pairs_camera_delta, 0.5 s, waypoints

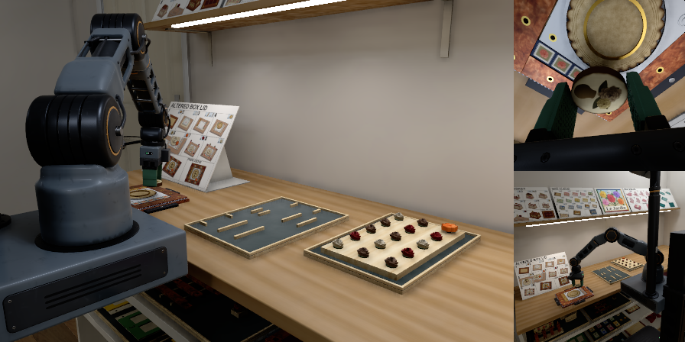R -306 25 1235, -7 97 22, -2 -22 98, 55. Base. Camera 1165, -1 -97 -22

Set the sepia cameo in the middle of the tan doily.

position x=-47 y=+2 z=+22 rotation rx=+0.5 ry=+16.5 rz=+4.8 grip=-6
